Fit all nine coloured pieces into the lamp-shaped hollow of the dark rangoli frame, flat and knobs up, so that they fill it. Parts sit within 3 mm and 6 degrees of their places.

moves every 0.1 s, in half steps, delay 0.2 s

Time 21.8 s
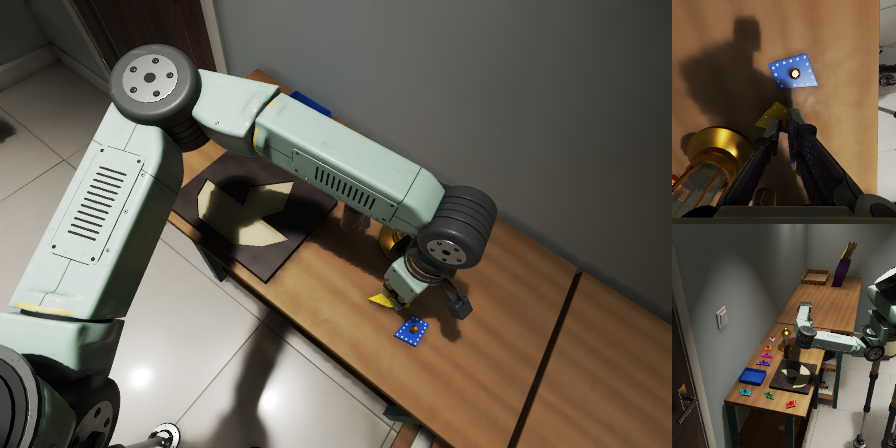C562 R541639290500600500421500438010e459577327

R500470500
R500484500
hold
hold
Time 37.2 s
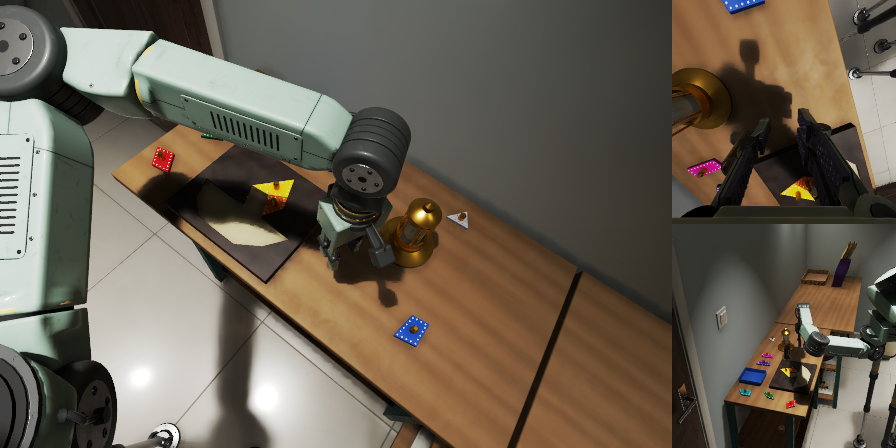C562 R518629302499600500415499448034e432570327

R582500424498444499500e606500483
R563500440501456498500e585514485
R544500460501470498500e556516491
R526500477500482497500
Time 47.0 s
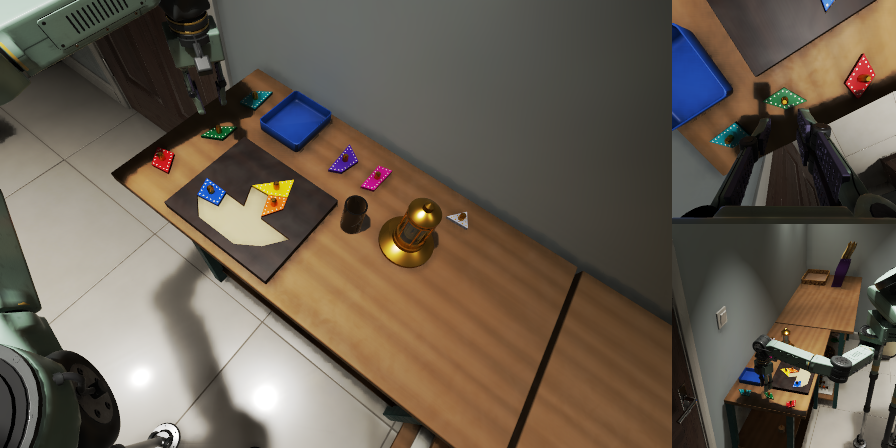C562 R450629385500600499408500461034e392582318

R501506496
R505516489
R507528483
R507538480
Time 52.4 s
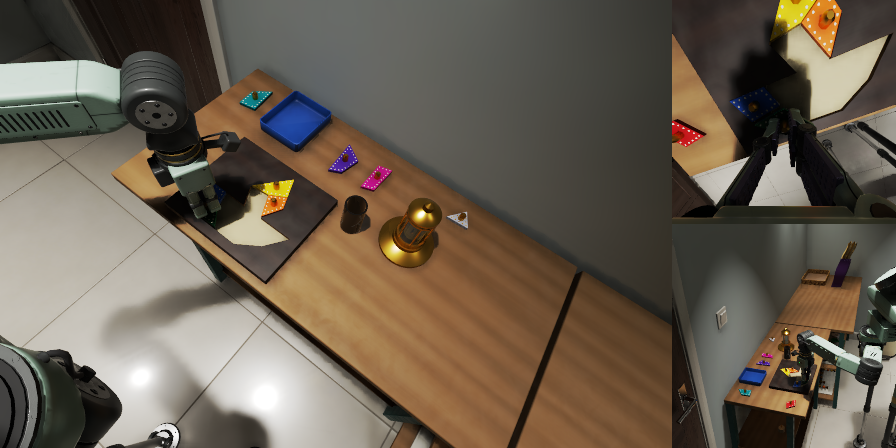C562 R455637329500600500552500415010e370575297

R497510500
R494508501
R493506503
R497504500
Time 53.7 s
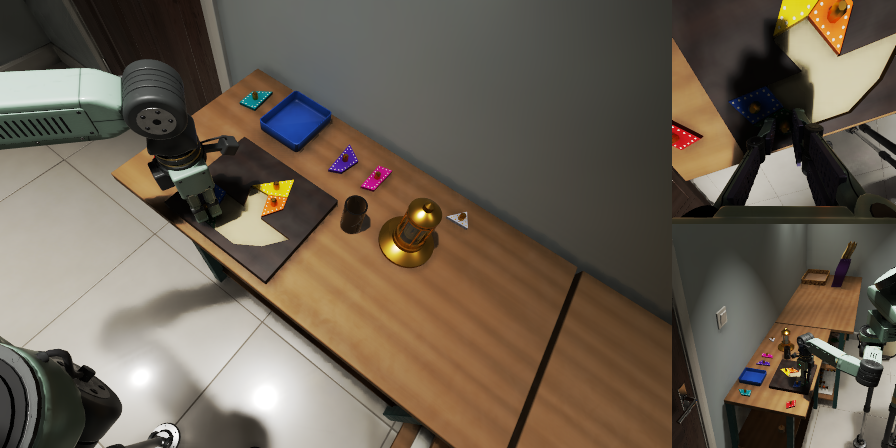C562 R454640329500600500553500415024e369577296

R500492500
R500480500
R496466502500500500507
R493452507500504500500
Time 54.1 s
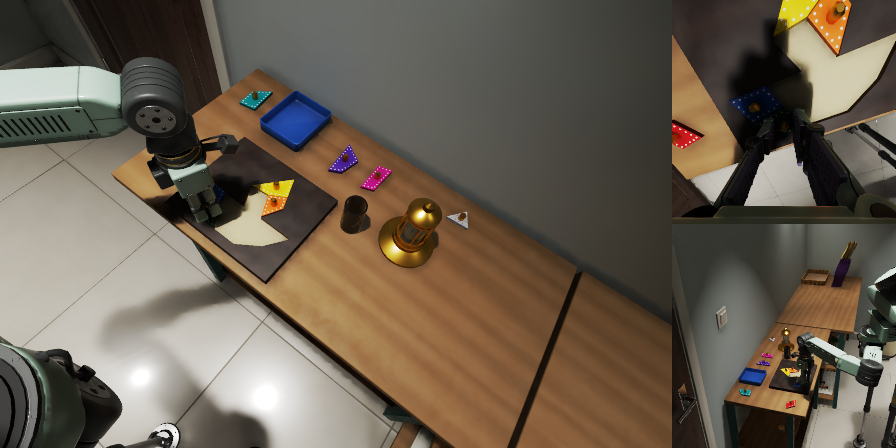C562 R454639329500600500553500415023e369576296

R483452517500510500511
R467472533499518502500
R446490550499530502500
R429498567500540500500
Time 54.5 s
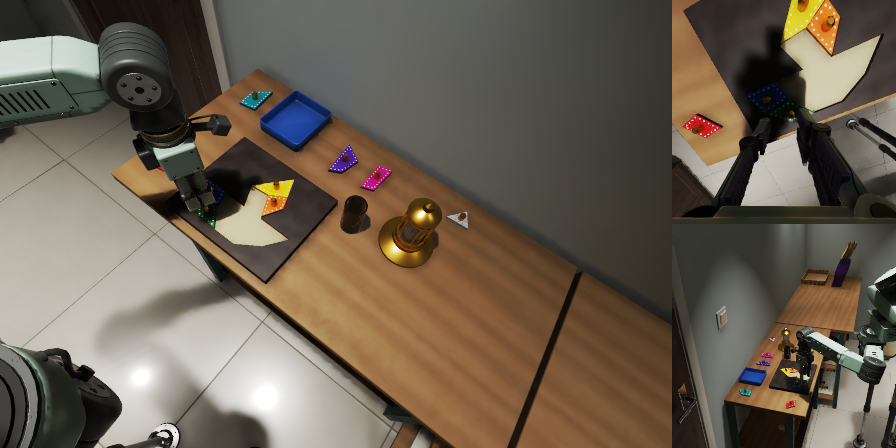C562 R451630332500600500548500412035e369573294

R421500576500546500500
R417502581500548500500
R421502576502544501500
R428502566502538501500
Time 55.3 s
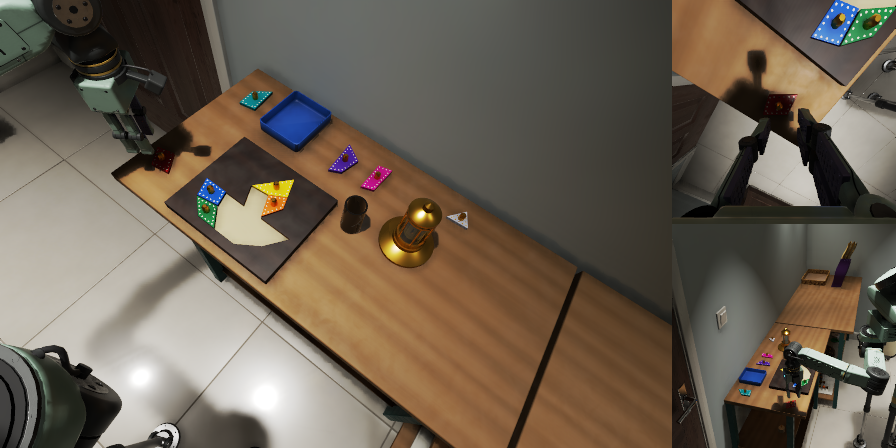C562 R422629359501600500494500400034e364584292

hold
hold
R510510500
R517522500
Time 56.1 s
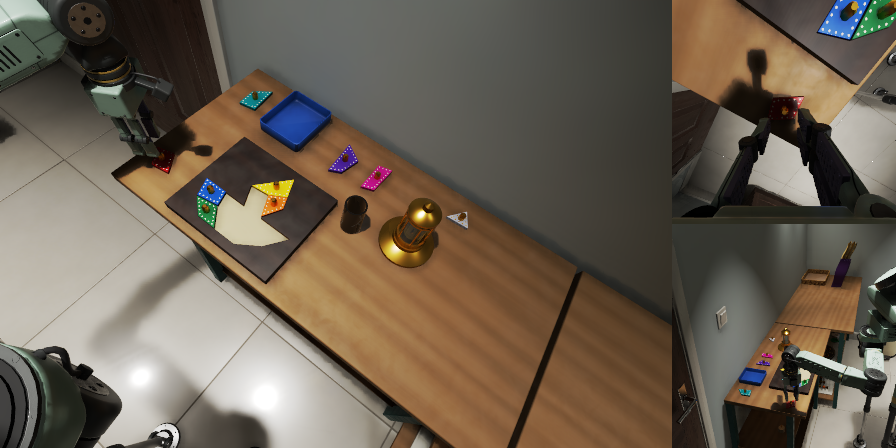C562 R425635360500600500491500400034e365586294

R503528500
R500518500500500500500
hold
R500502500
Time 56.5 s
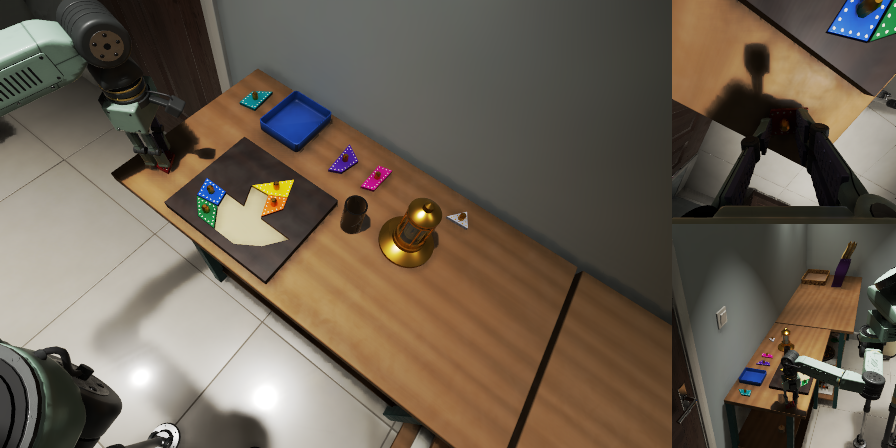C562 R426642360500600500492500400027e365590295

R500500500500500500484
hold
hold
hold
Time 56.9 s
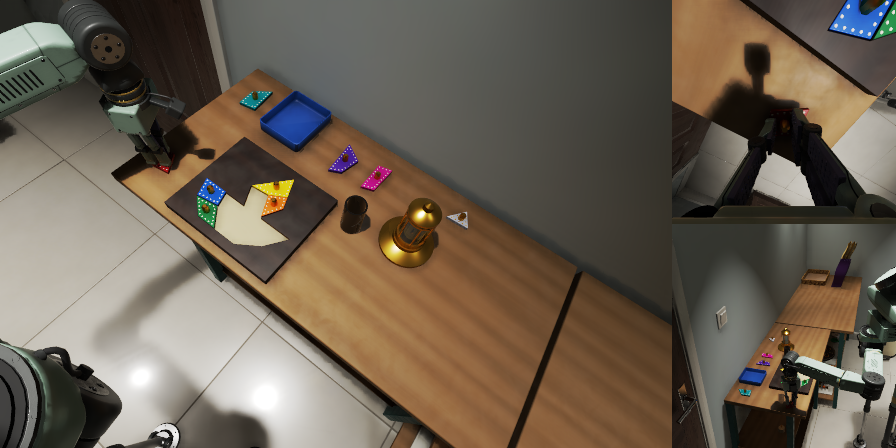C562 R426643360500600500492500400016e364590295

hold
hold
R500498500
R500488500
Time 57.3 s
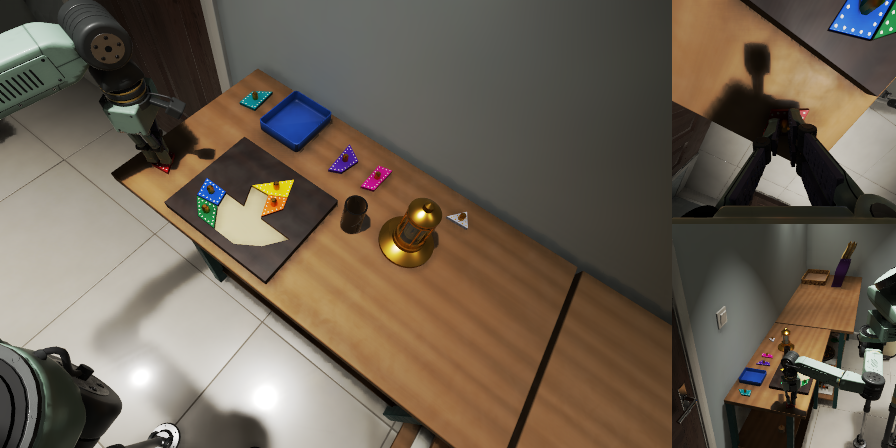C562 R426643360500600500492500400011e365590295

R500476500
R500462500
R500456500
R500460500
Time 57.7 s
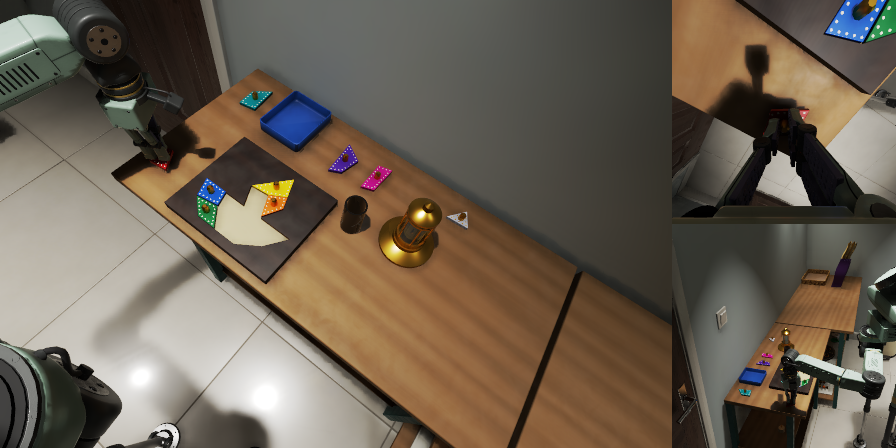C562 R426639360500600500492500400010e365589295

R500468500
R501484498
hold
hold
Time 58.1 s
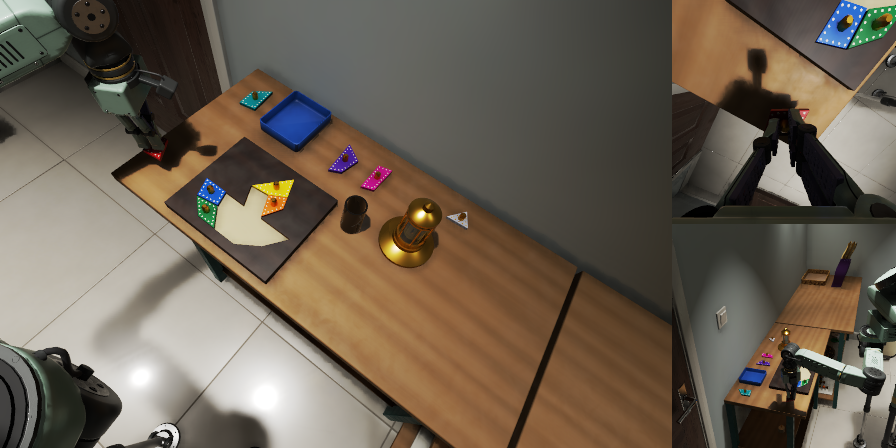C562 R426632360500600500492500400010e365585295

hold
R511500495
R525500489500502500500
R551500477500504500500
R575500465500506500500
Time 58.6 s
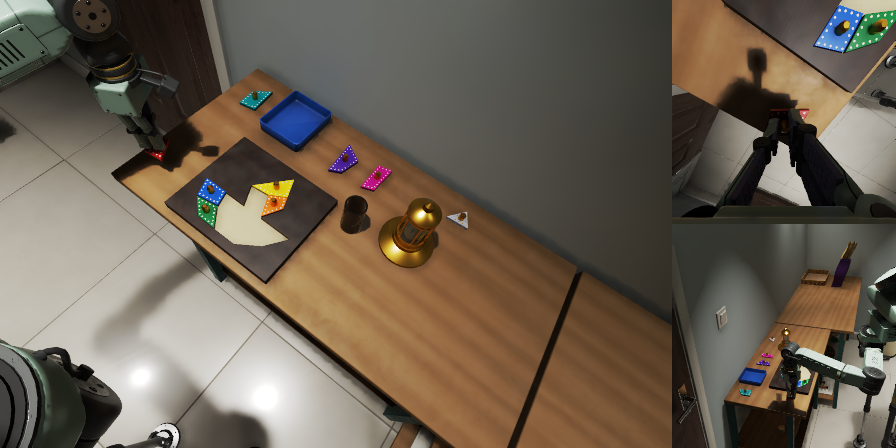C562 R428631359500600500491500400010e366585295

R592500455500508500500
R606500448500508500500
R610500446498508499500
R610500446498508499500
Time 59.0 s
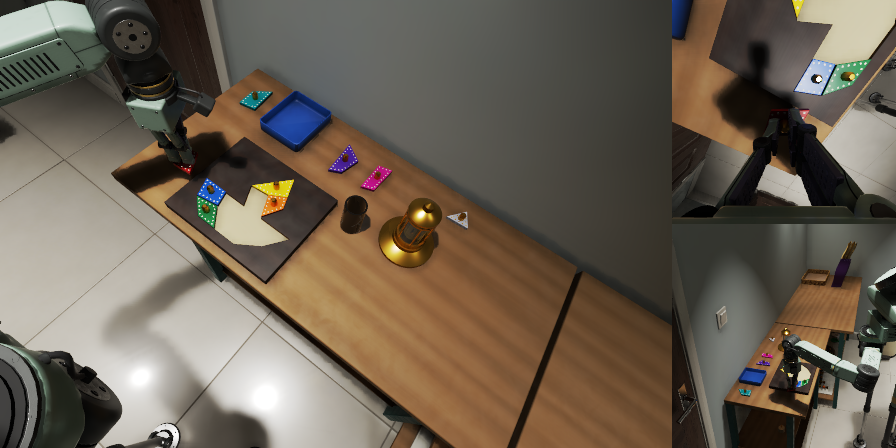C562 R445631351500600500487500401010e370583300

R603500449498508499500
R589502456500508500500
R568512468
R544522480500504497500
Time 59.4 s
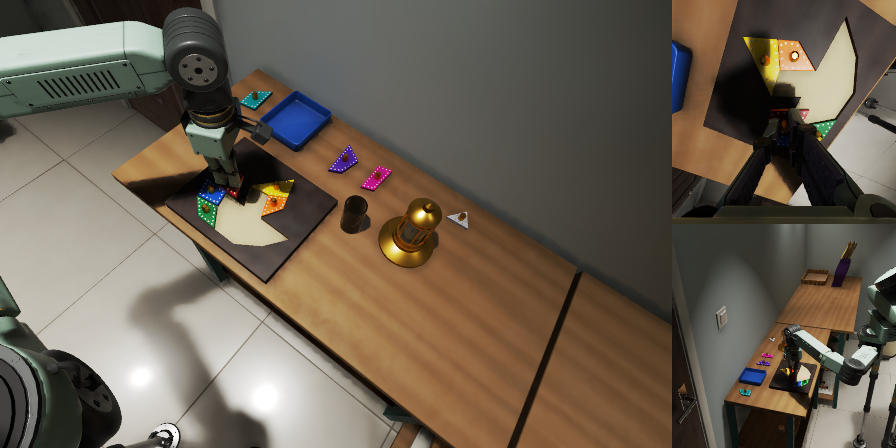C562 R467631340499600500481500402010e381579310

R523526489
R507522497
R500514500
hold
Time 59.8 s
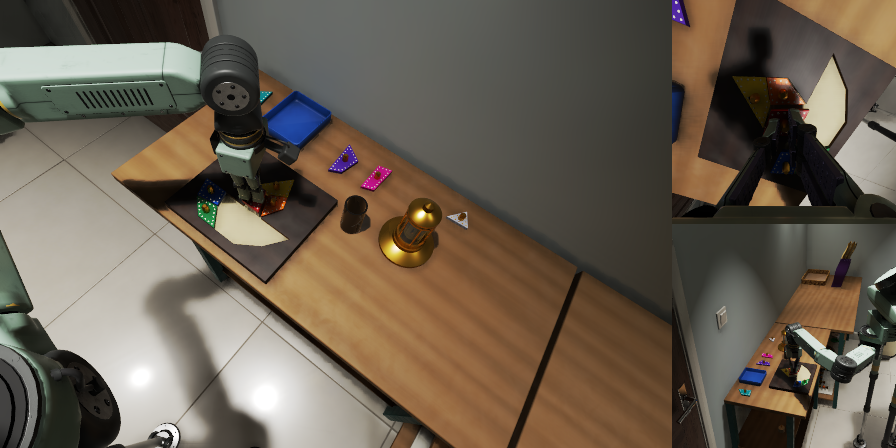C562 R476636336500600500478500402010e388580315

hold
hold
R502500501500498500500
hold
hold
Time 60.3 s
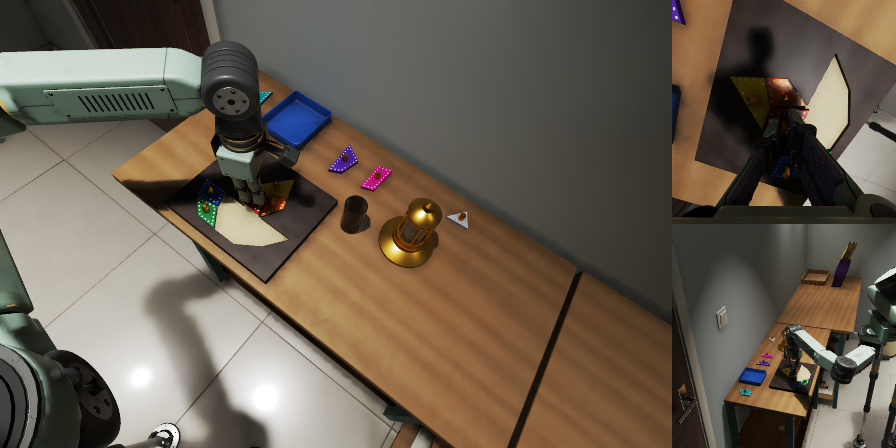C562 R476637336500600500478500402010e388581315

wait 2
R500502500
R500506500
R500510500
R500510500
R500508503
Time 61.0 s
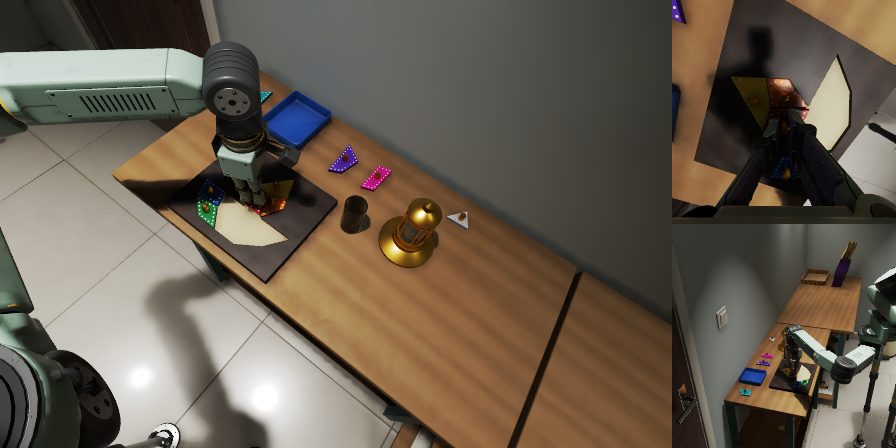C562 R476638336500600500479500402010e388581315

R500506503
R500506503
hold
hold
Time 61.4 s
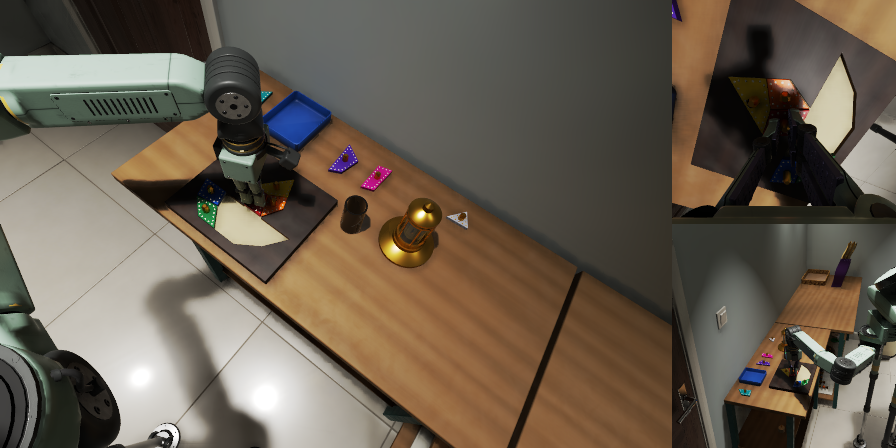C562 R476639336500600500479500402010e388582315

hold
R500500500500500500513
hold
hold
hold
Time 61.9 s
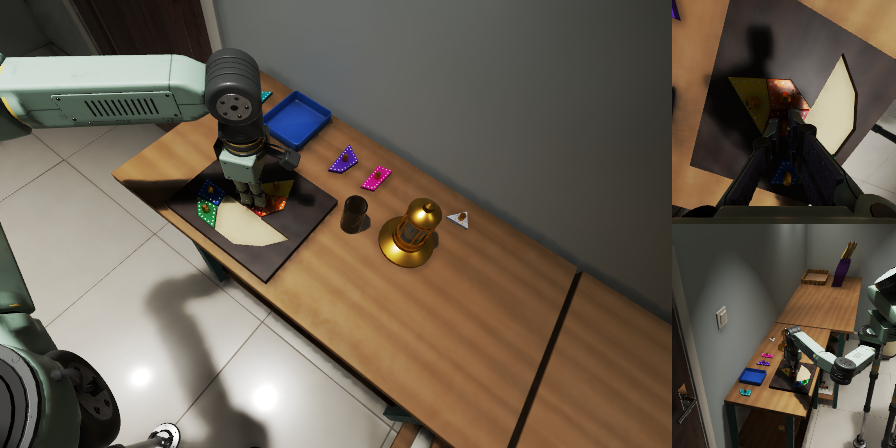C562 R476640337500600500479500402011e388582316

hold
hold
R500492500
R500480500
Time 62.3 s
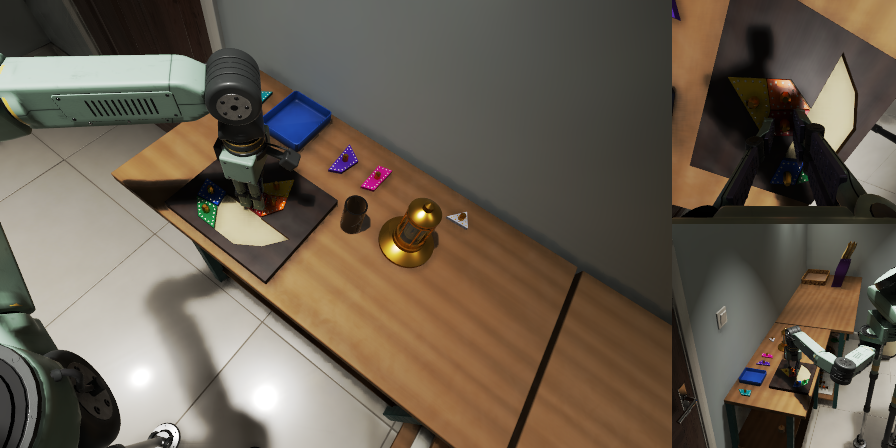C562 R476640337500600500479500402024e388582316

R499464504500500500508
R497450510
R495454528500500500510
R491474550
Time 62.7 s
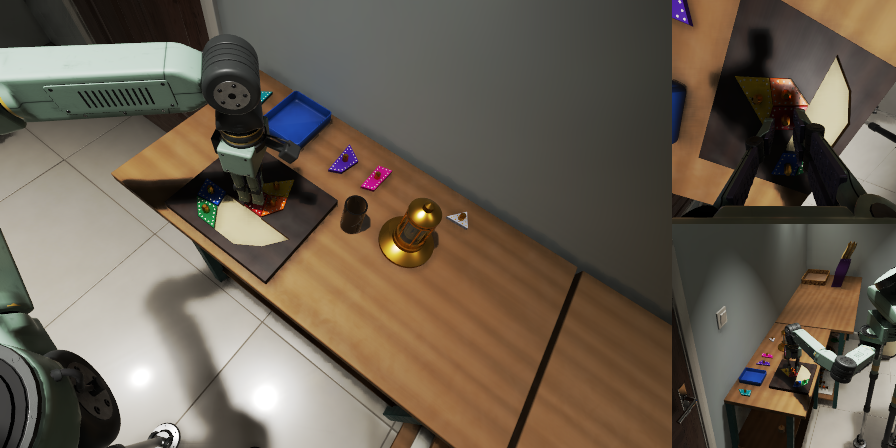C562 R476634337500600500479500402025e388580315

R485492578
R483500599
R481500612
R478500615
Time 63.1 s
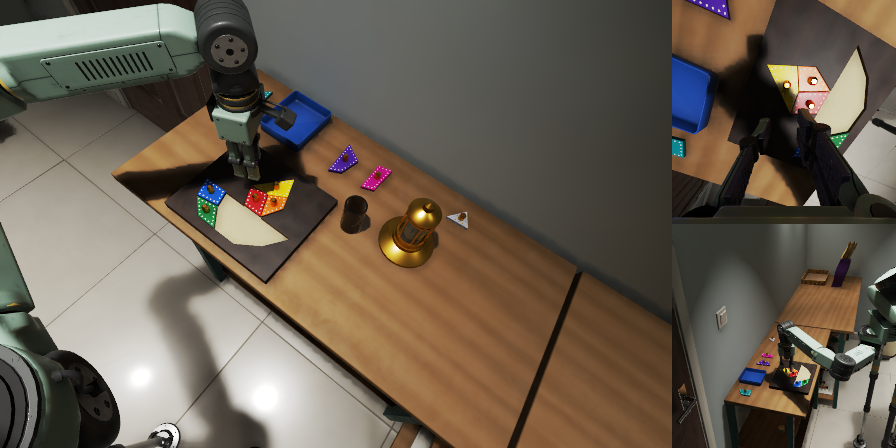C562 R473629350501600500479500402034e390578316

R478500620502498501500
R478502620
R478502620
R479502618
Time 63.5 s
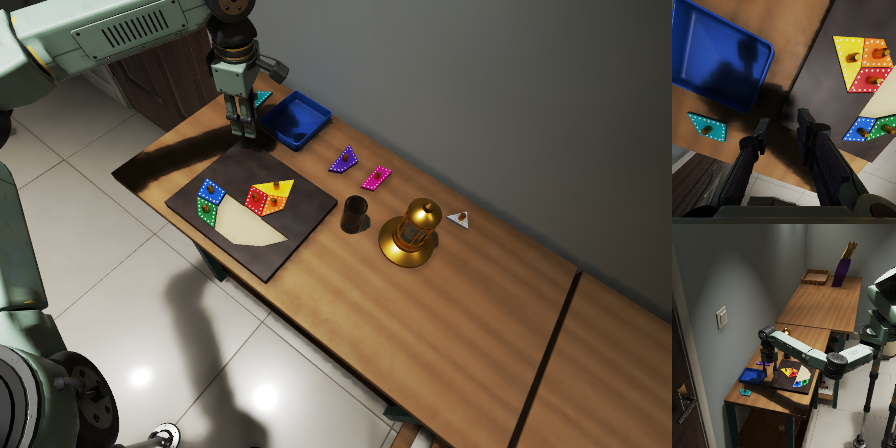C562 R469629375500600499480499402034e397580320

R482500610
R483500599
R487500579
R492502549
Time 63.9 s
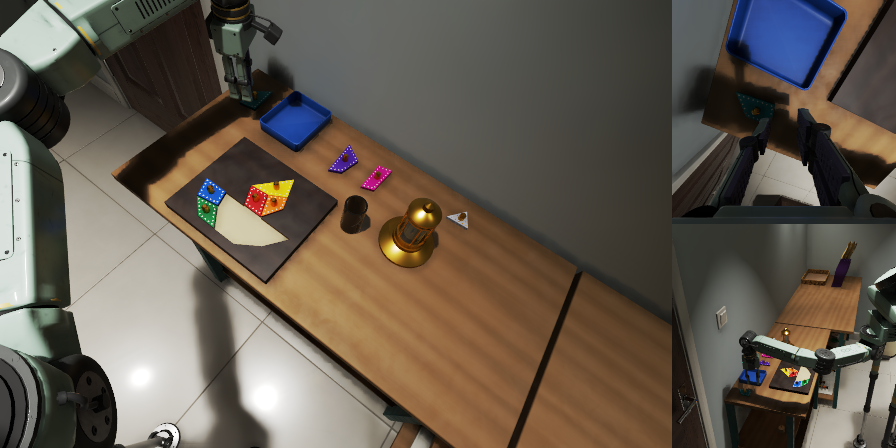C562 R465629400500600498480498402034e411582327

R496500526
R498500513
hold
hold
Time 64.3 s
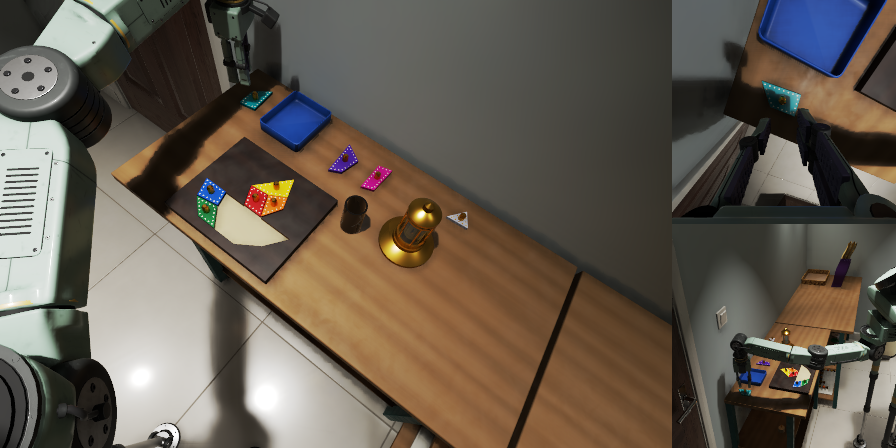C562 R463629409500600499480499402034e423583330

hold
R510510497
R518522496
R522536496
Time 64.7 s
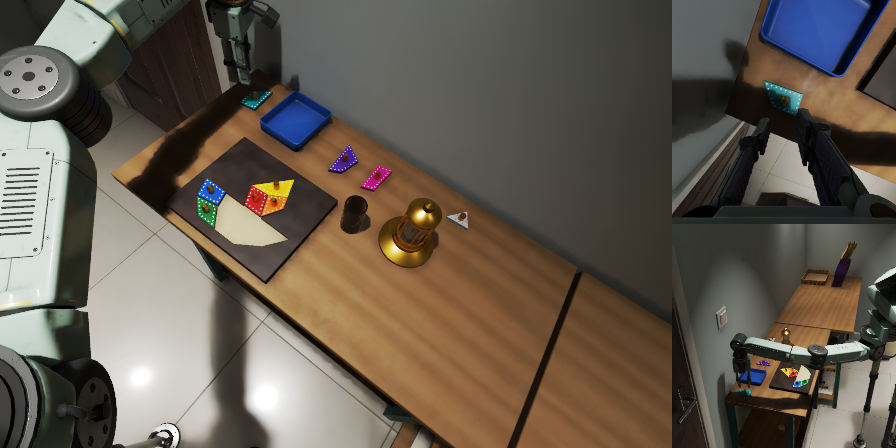C562 R463629409500600500480500402034e423583330

R520544497
R515546496
R507540497500500500488
R503528500
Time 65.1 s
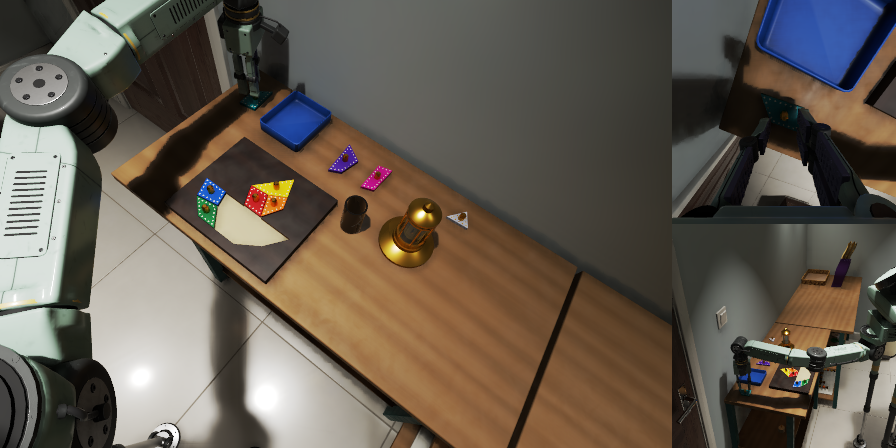C562 R468637408500600500480500402034e423586330

R502516501
R500506500
hold
hold
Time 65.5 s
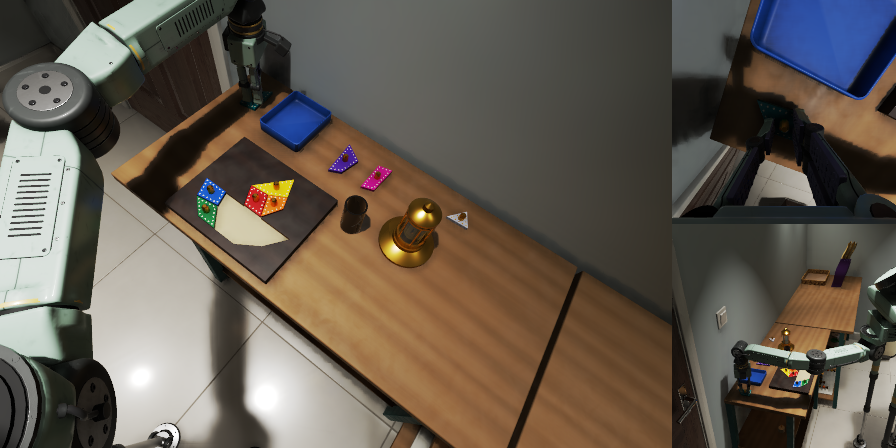C562 R468643408500600500480500402022e422589331

R500500500500500500485
hold
hold
hold
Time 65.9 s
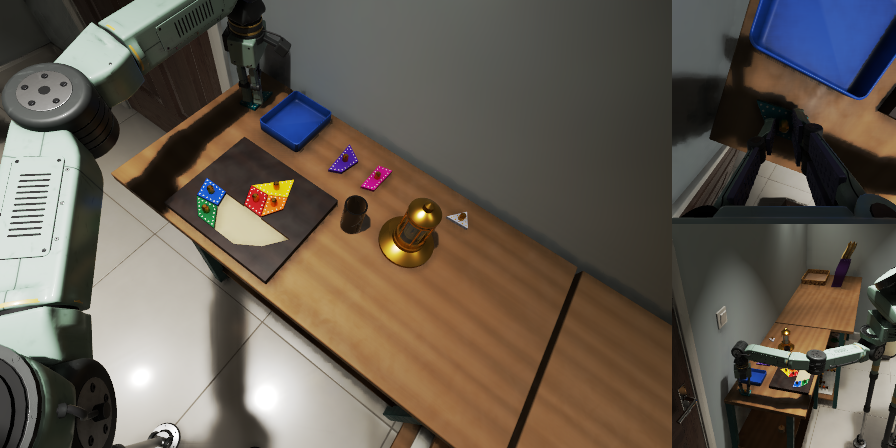C562 R468643408500600500480500402018e422589331

hold
hold
R500498500
R500490500
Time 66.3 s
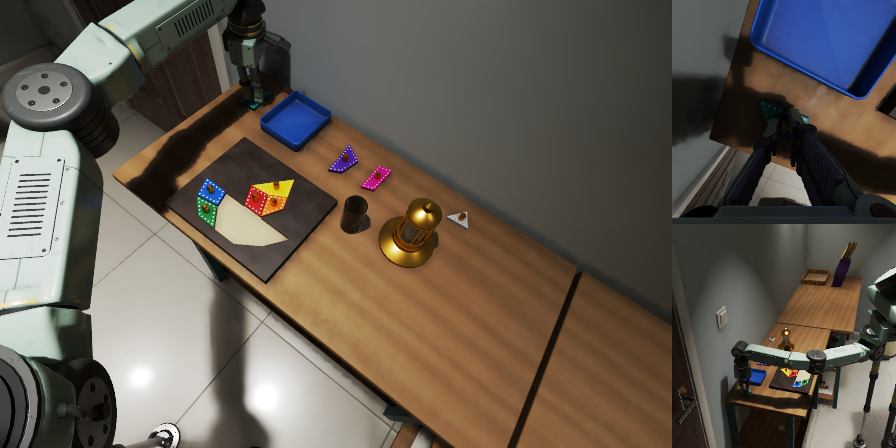C562 R468643408500600500480500402011e422589331

R500476500
R500462500
R500452500
R500458500
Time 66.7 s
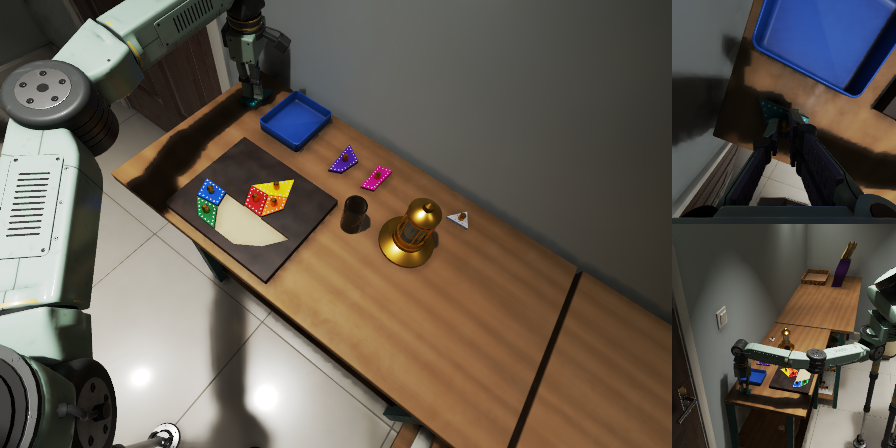C562 R468640408500600500480500402010e422588331

R500470500
R500484500
hold
hold
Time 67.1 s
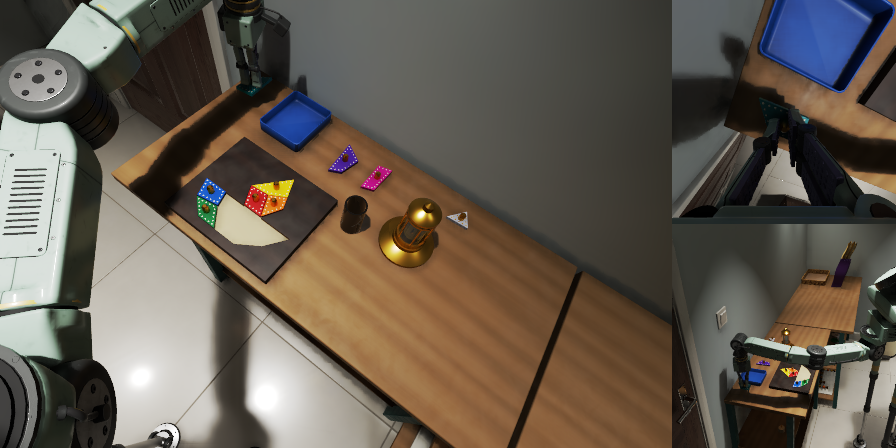C562 R468632408500600500480500402010e424584330

hold
R500494490500494500500
R499488474500486500500
R498488452500474500500
R498496427500462500500
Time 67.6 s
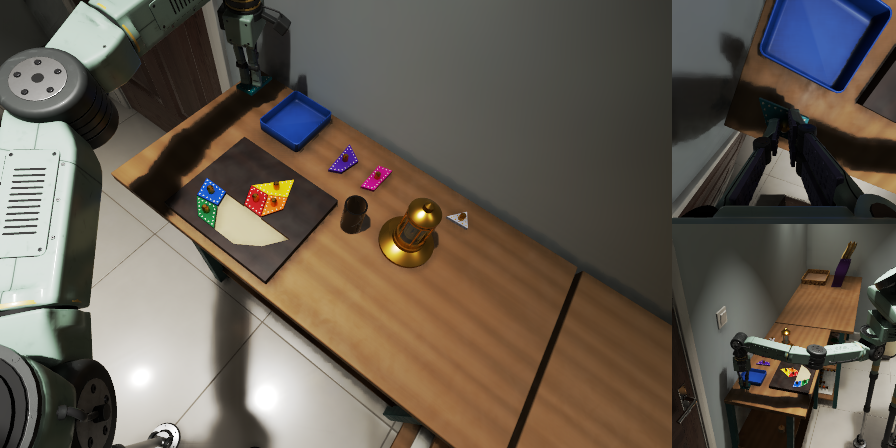C562 R468631407500600500481500402010e424584330

R496500406498452499500
R496500389498442499500e411494466
R496498383498438499500
R496500383497438498500
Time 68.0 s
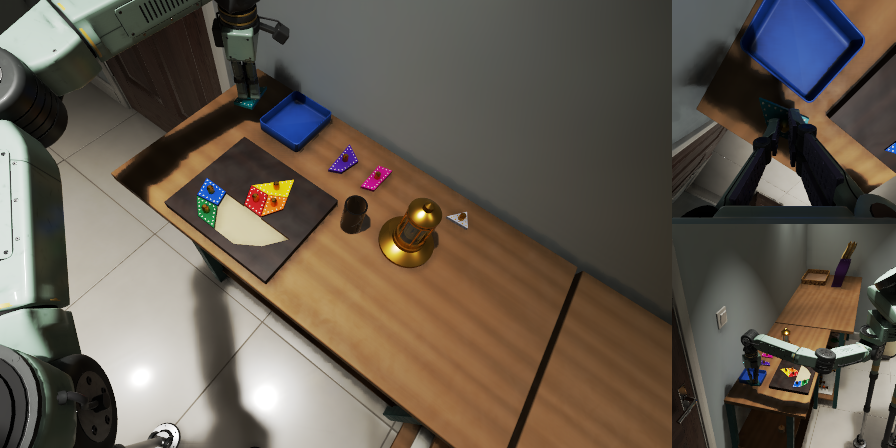C562 R468630393500600501508501400010e408581326

R497500384496438499500
R497500382496436499500
R497500384497438500500
R495500380498436499500
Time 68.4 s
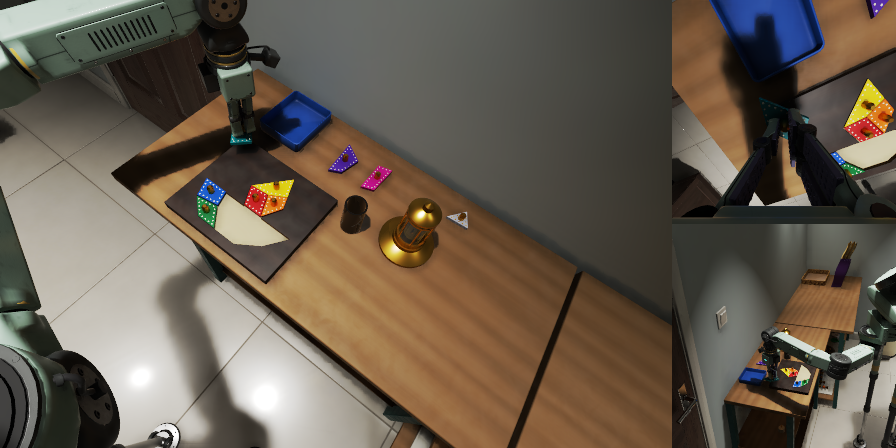C562 R467630368500600501551501414010e392578317

R497498384497438498500
R497500384496438499500e468472459
R498502397497444500500e472500475
R498506414498454499500e477512484
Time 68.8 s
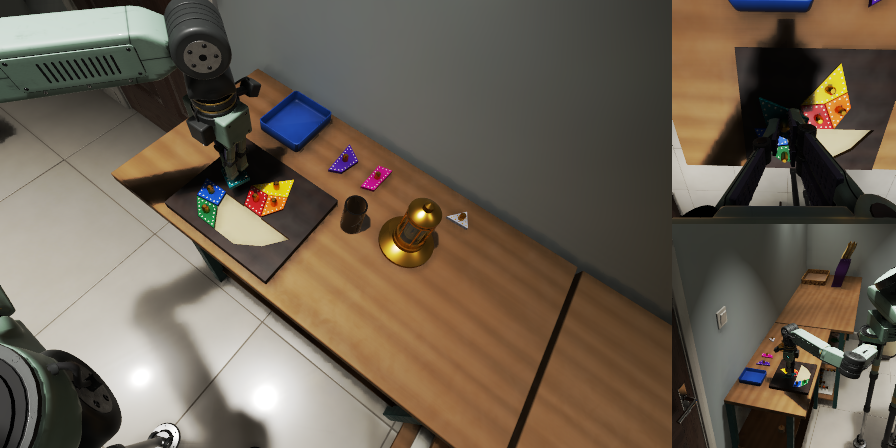C562 R466630343500600501584501446010e382572307

R498520442498468499500e485510489
R500532463497480500500
R500530483
R501524496
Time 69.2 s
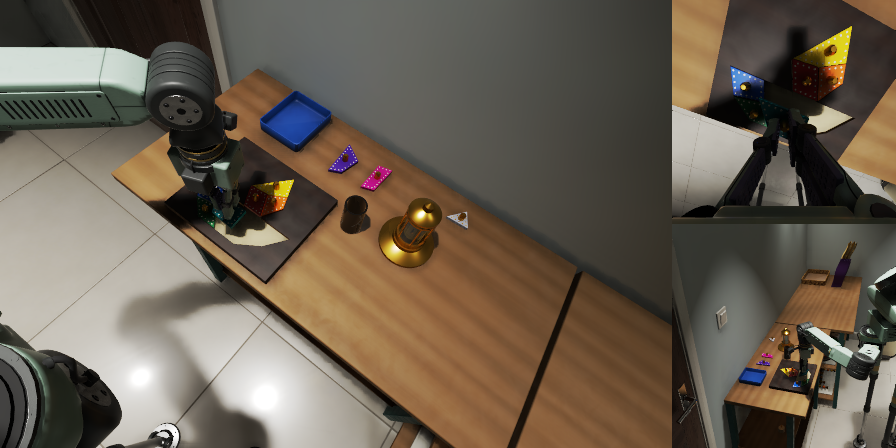C562 R465632324500600501597500477010e377571303

R500512500
R500504500500498500500
hold
hold
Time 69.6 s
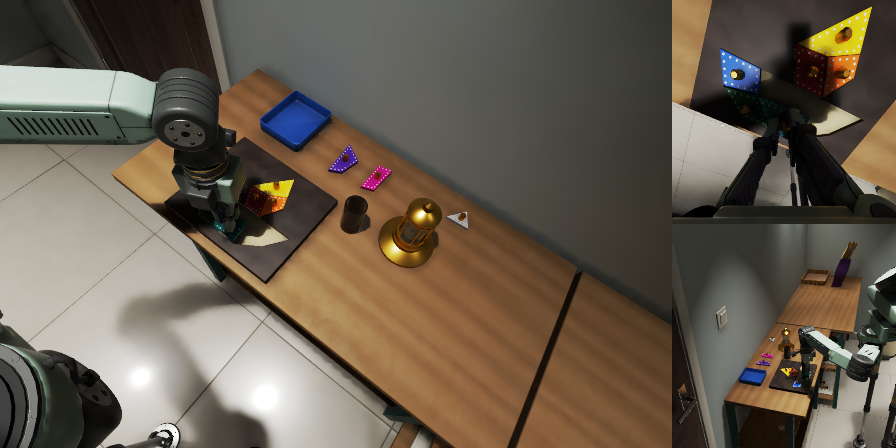C562 R465637322500600500598500481010e377573303

hold
R502502501
R502504501
R502508501
R500510500
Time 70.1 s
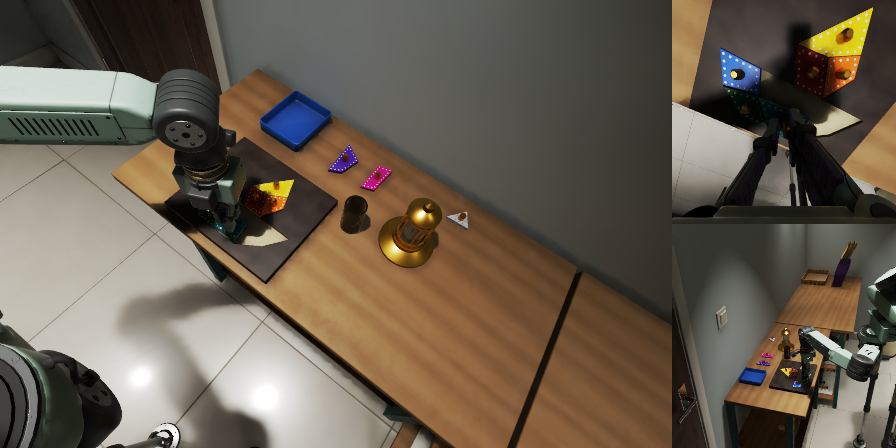C562 R465637322500600500598500482010e377573303

R496508499
R494506498
R496506499
hold
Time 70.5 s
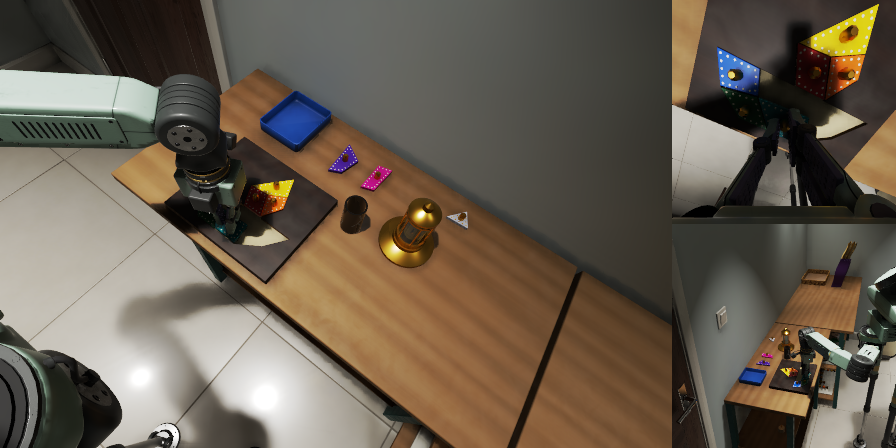C562 R465639322500600500598500482010e377574303

R500502500
hold
hold
R500500500500500500513
hold
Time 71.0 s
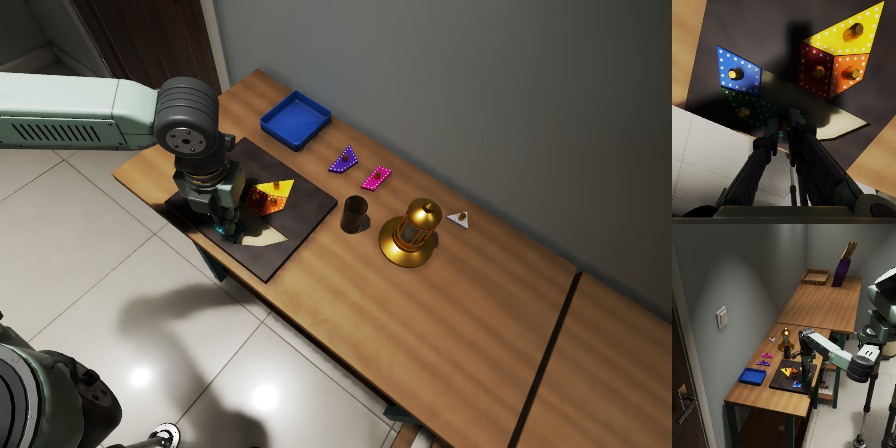C562 R464640322500600500598500482010e376574303

hold
hold
R500498500
R500486500
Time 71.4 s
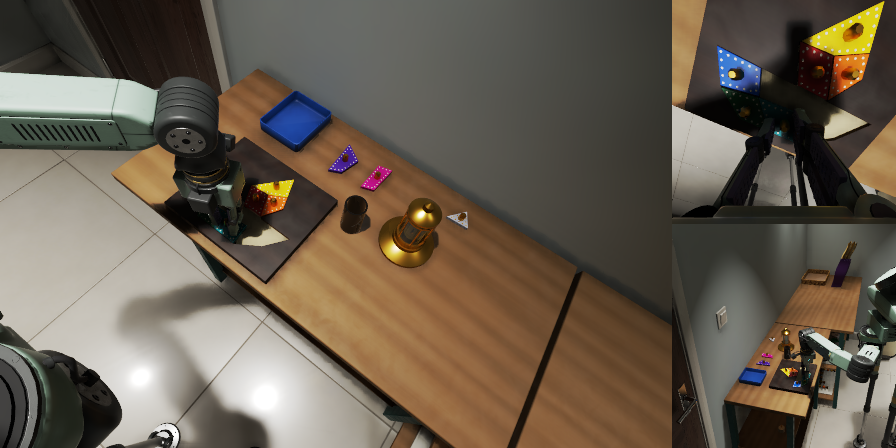C562 R464640322500600500598500482024e376574303

R500468500500500500506
R505446504
R513434509500498500510
R533446526500492500500e533488526
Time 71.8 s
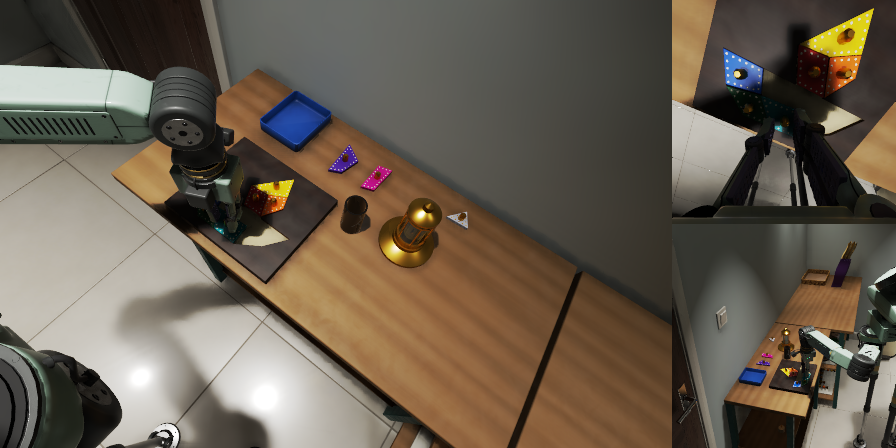C562 R464635322500600500598500481026e376573303

R554470544500484500500e555512554
R583490560500478500500e580510570
R601500565500474500500
R608500563500472500500
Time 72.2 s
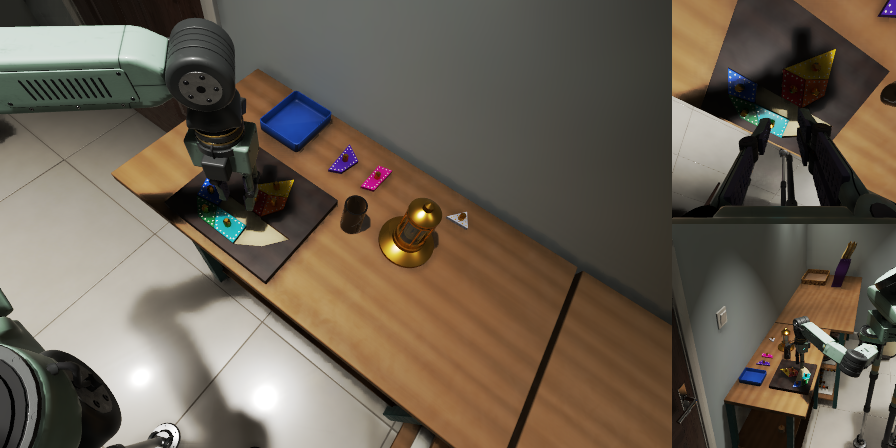C562 R473625329500600500599500490034e383570308

R613500559503470500500
R613502549503470500500
R614500540503470500500
R614500530501470498500
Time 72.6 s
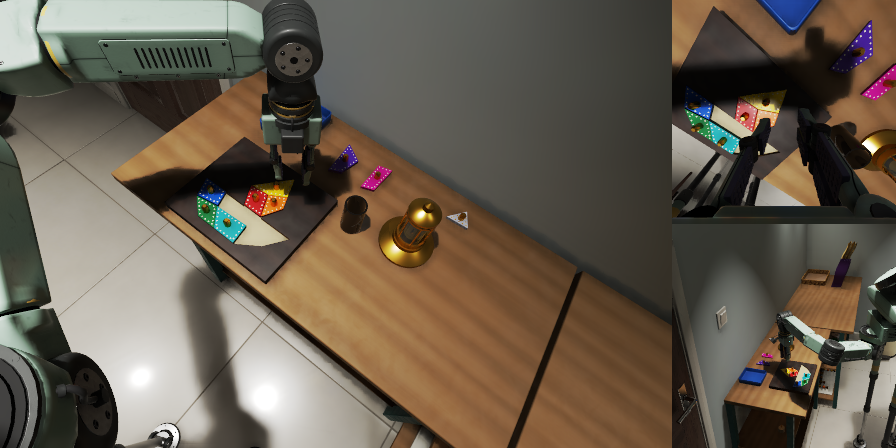C562 R497625342499600499599501511034e406568320

R617500523502470497500
R618502514503470500500
R614502503503470500500
R615500494502470497500
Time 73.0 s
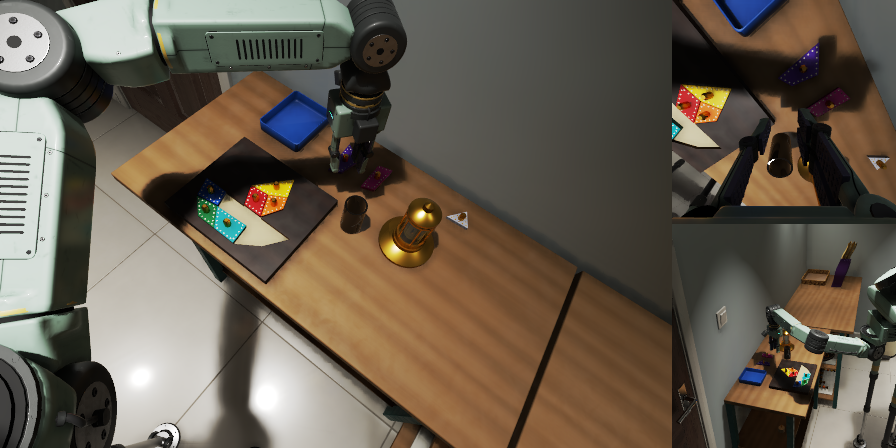C562 R521625348499600499595501532034e431568326

R618500487502470497500
R621502476503470500500
R621502466503470500500
R619502458501472498500
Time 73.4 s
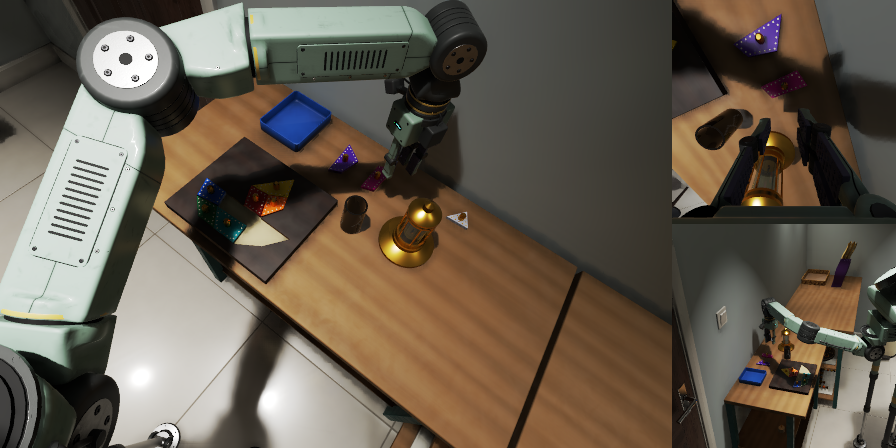C562 R546625346500600499585501552034e455569325

R618502452501472498500
R606506448503474500500
R594510449503476500500
R566518464501482498500
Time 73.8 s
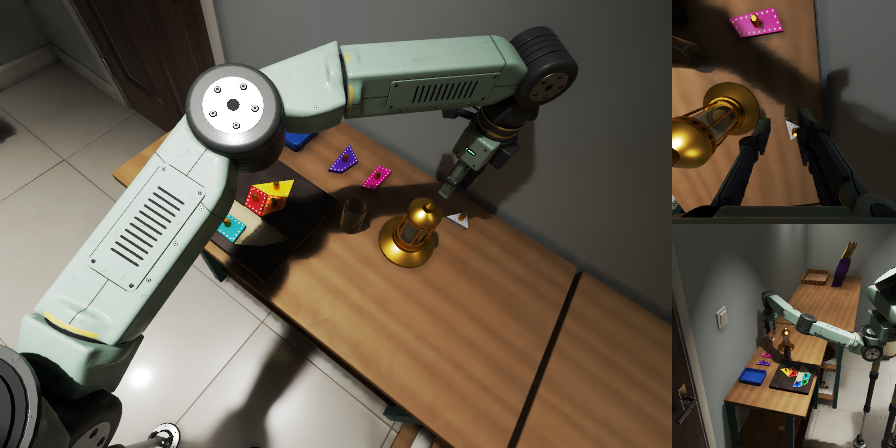C562 R571625336499600499572501569034e481572316

R541522478501490498500
R519516491
hold
R500500500501500498500
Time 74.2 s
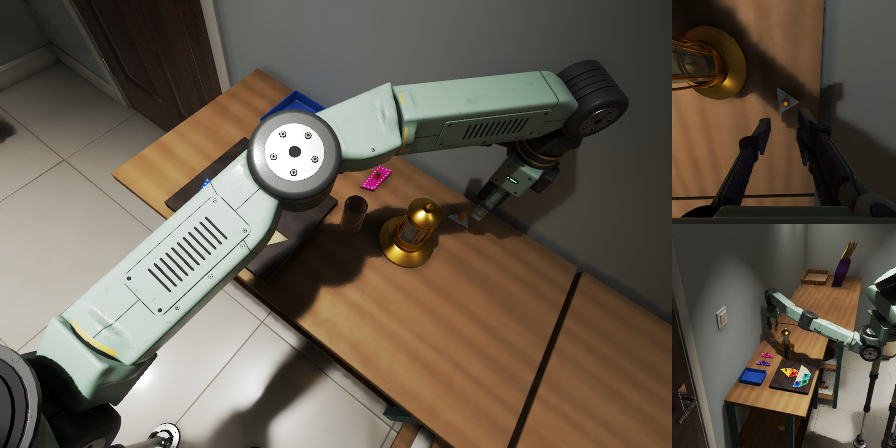C562 R584629329499600499564501577034e497577306

hold
hold
R493510507
R486522512
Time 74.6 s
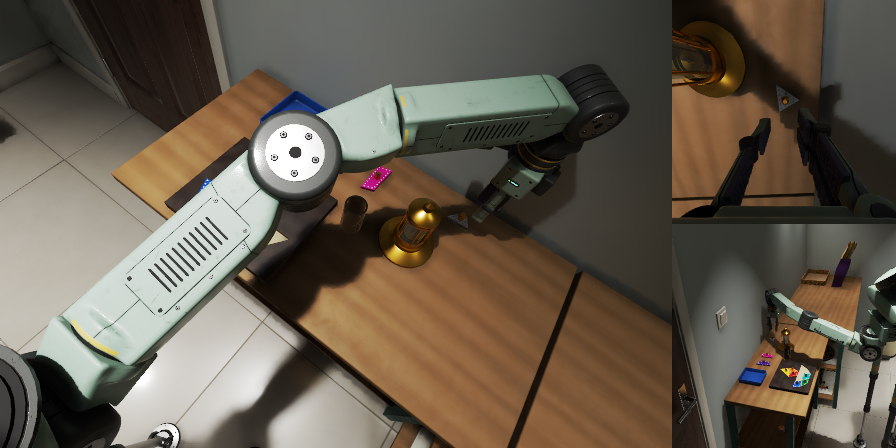C562 R584629329500600500564500577034e497577306

R484534515
R485542514
R489546509
R494542505500498500488
